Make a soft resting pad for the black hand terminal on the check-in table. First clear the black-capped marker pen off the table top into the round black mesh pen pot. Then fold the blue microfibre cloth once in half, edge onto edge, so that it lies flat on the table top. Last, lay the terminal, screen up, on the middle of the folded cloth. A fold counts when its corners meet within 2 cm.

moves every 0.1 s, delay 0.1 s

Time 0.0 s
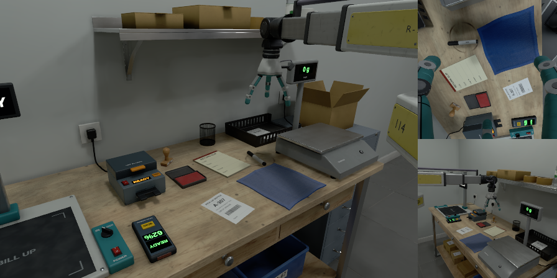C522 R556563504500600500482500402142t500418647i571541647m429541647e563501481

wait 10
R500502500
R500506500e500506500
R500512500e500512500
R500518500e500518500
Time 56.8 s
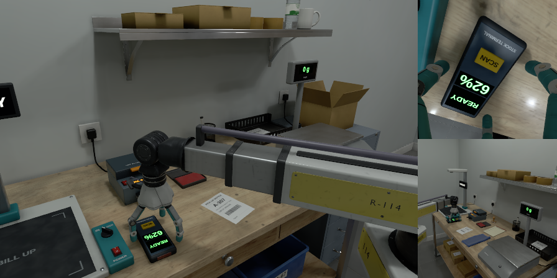C522 R466633407500600500587500550122t500431647i559535647m441534647e488573397

hold
hold
hold
hold
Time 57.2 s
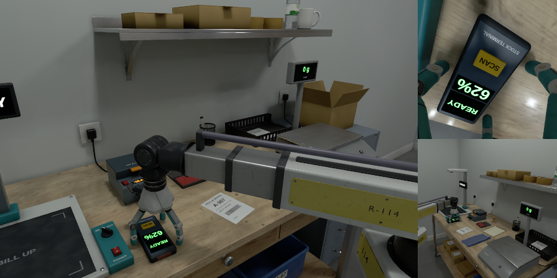C522 R466634407500600500587500550121t500431647i559535647m441534647e488573397

Rt500504500i497498500m503498500
Rt500508500i494496500m506497500
Rt500510500i492495500m508495500
Rt500509500i491495500m509495500
Rt500500501i491494500m510494500
Rt500493500i490494500m510494500
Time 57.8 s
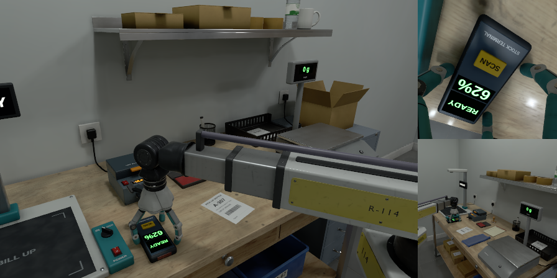C522 R466634407500600500587500550101t500440647i550529647m450529646e488573397

Rt500499500i496498500m504497500
Rt500511500i487492499m513492499
Rt500522499i477487496m523487496
Rt500528497i471483492m530483492
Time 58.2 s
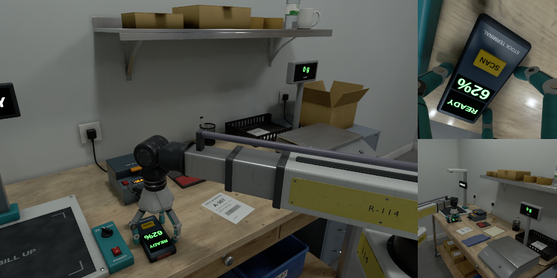C522 R466634407500600500587500550089t500439647i541525646m458525646e488573397

Rt500532496i474482492m526481492
Rt500534495i480480492m520480493
Rt500531496i483478493m515480494
Ri483477493m515479494
hold
R500499500i484477493m514478494
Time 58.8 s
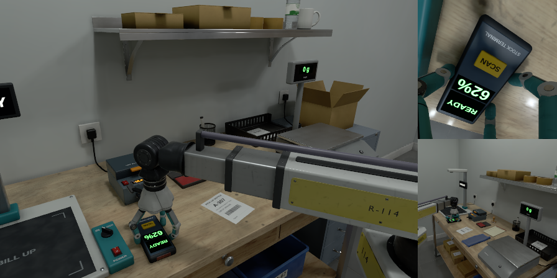C522 R466634407500600500587499550076t500441647i532524646m469524646e488573397

R500492500i485476492e501492501
R500483500e501484501
R500477500i486476493m513478493e501478501
R500477500e501478500
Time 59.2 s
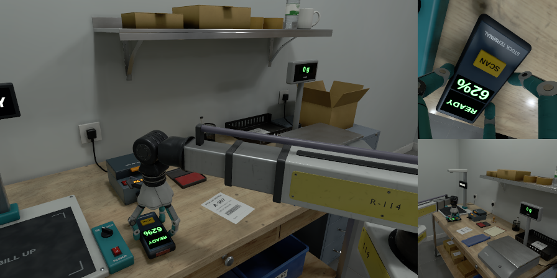C522 R466628407500600500587499550076t500440646i532523646m469523646e488567397

R500483500i487476493m511478494e501483500
R500491500
hold
Ri489476493m509478494
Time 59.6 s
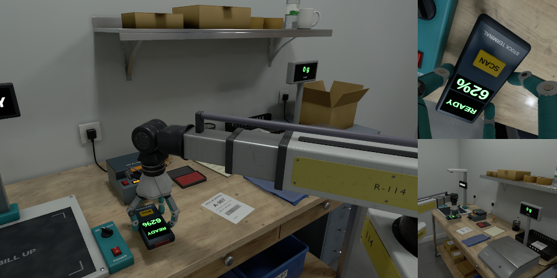C522 R466624407500600500587499550076t500439646i532523646m469522646e488562397

hold
hold
R505500503499499501500i490475493m508478494
R510500506
R519500513500498500500i490476493m507477494
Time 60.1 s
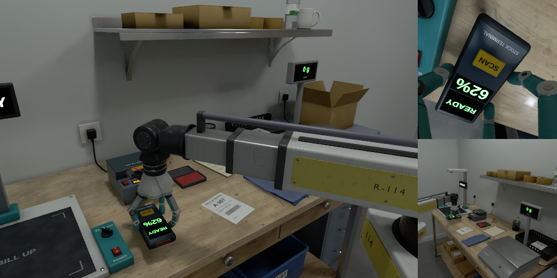C522 R468624408500600500586500551077t500439646i533522646m469522646e490562399

R527500519
R534500524500498500500
R538500527500497500500
R540500528500497500500
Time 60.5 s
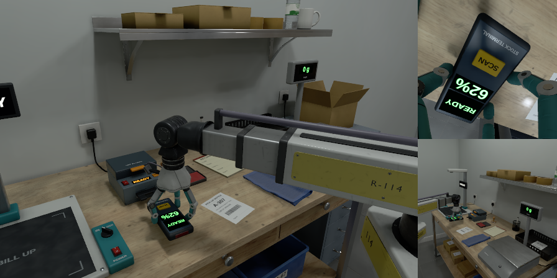C522 R481624418500600500584500554077t500438646i533522646m468521646e503562406

R540500528500497500500
R540500529
R539500529501498500500
R539500528
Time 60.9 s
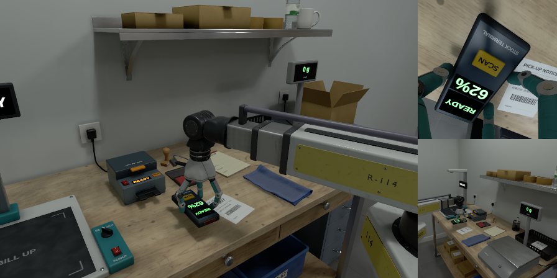C522 R498624431500600500582500557077t500438646i533522646m468521646e518562416

R540500528500499500500
R540500528500499499500
R540500528500498499500
R539500528
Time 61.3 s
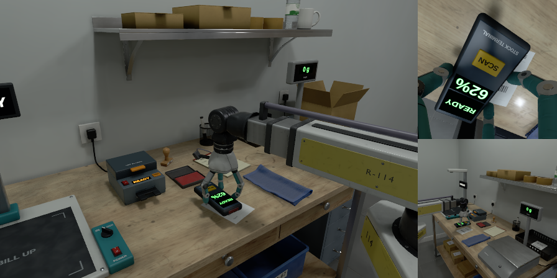C522 R516624443500600500581500559077t500438646i533522646m468521646e533562425

R539500528
R540500528501499500500
R540500528
R540500528
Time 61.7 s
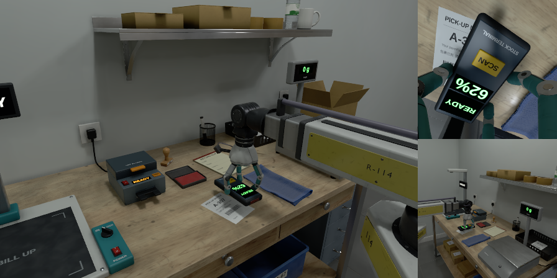C522 R533624455500600500580500560077t500438646i533522646m468521646e547562435

R539500528500499500500
R539500528
R539500528500499499500
R540500528500498499500
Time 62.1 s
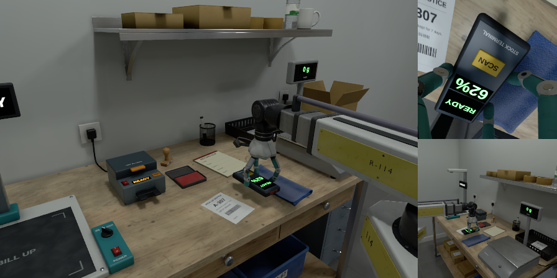C522 R550624468500600500579501561077t500438646i533522646m468521646e561562445

R539500527
R533500523500499500500
R525500518
R517500512501499499500
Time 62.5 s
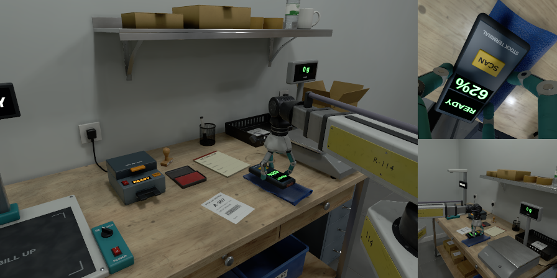C522 R564624478499600499578501562077t500438646i533522646m468521646e572562455

R511500508
R504500503500499500500
hold
hold
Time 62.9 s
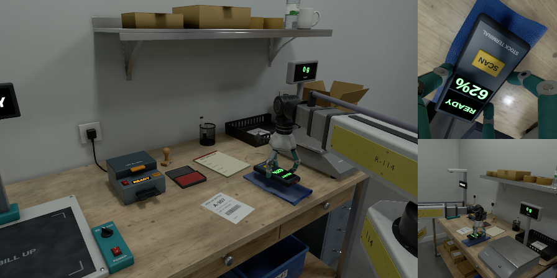C522 R567624480500600500577500563077t500438646i533522646m468521646e574562456

R500500500
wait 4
R500503500e500504500
R500509500e500510500
R500516500e500517500
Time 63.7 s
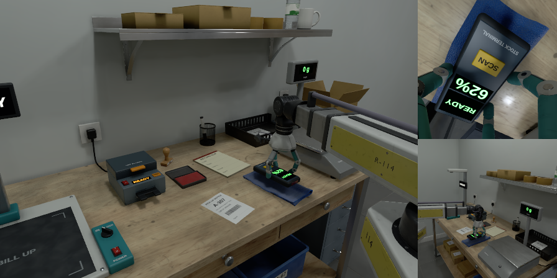C522 R567625480500600500577500563077t500438646i533522646m468521646e574564456

R500519500e500520500
R500517500e500518500
R500509500e500510500
Re500503500
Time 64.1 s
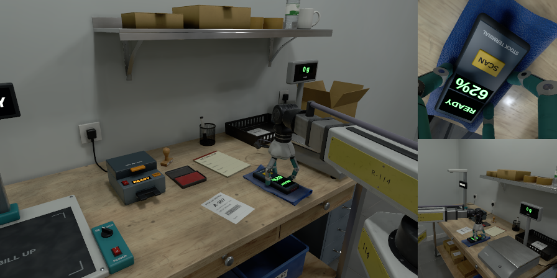C522 R567632480500600500577500563077t500438646i533522646m468521646e574571456

hold
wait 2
R500501500t500521500i491489497m506490498
Rt500504500i499498500m501498500
Rt500499500i500500501m500500501
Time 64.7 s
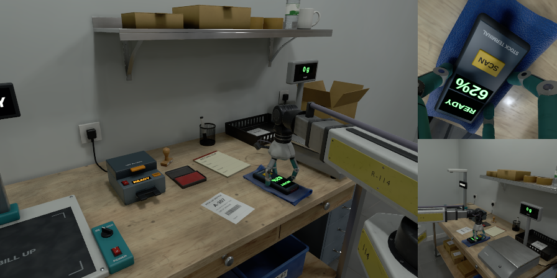C522 R567632480500600500577500563078t500437646i533523646m468522646e574571456

Ri501499501m499500501
Rt500499500i501499500
Ri502499500m498499500
Rt500497500i505501500m496501500
Rt500495500i514505500m486505500
Rt500493501i523509500m476510500
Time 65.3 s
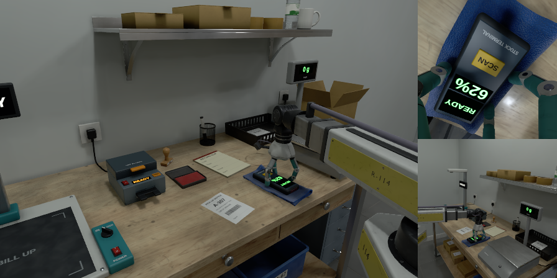C522 R567632480500600500577500563085t500434646i536524646m465523647e574571457

Rm480509500
Rt500499501i511505500m489505500
Rt500502500m497502499
Rt500504500
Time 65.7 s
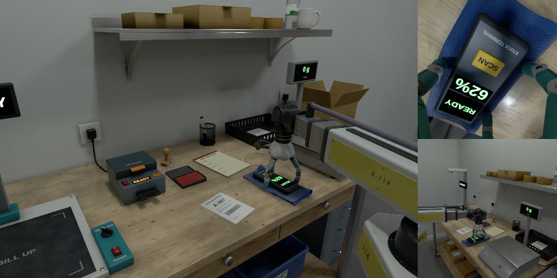C522 R567632480500600500577500563116t500433647i557533647m444533646e574571456

hold
Rt500503500
Rt500503500
Rt500503500
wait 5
R500500499
hold
hold
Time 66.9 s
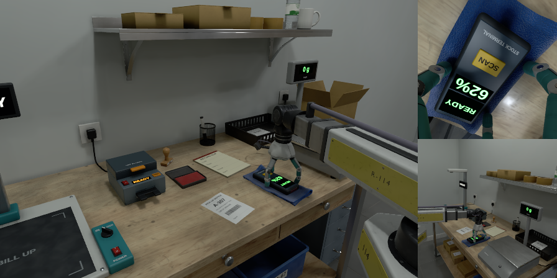C522 R567632480500600500577500563114t500435647i557533647m444533646e574571456

hold
R500499500
R500494500e500494500
R500487500e500487500
R500479500e500481500
R500473500e500478500
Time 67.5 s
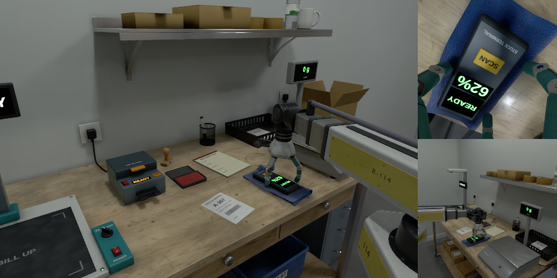C522 R567629480500600500577500563114t500435647i557533647m444533646e574566456

R500470500e500477500
R500471500e500478500
R500471500e500478500
R500472500e500478500
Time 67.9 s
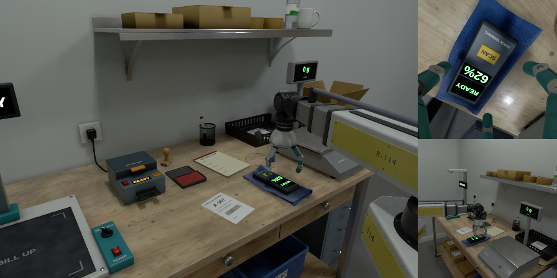C522 R567618480500600500577500563114t500435647i557533647m444533646e574556456

R500471500e500478500
R500472500e500478500
R500475500e500478500
R500481500e500481500
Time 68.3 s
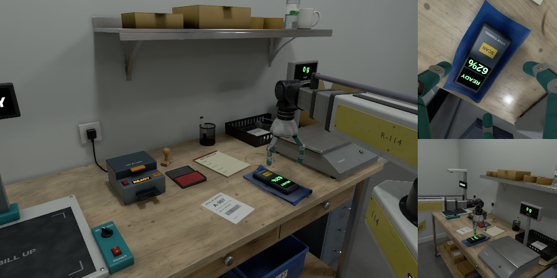C522 R567608480500600500577500563114t500435647i557533647m444533646e574546456

R500490500e500490500
hold
hold
hold
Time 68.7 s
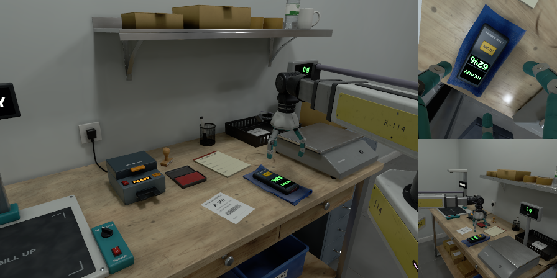C522 R567605480500600500577500563114t500435647i557533647m444533646e574543456

hold
hold
hold
hold
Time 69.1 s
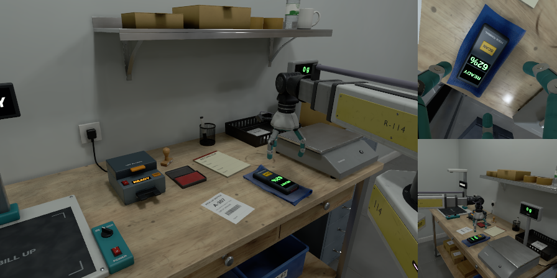C522 R567605480500600500577500563114t500435647i557533647m444533646e574543456

hold
hold
hold
hold
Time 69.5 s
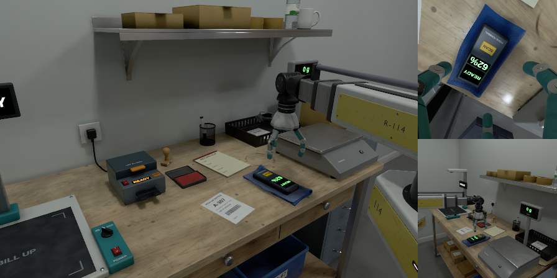C522 R567605480500600500577500563114t500435647i557533647m444533646e574543456

done
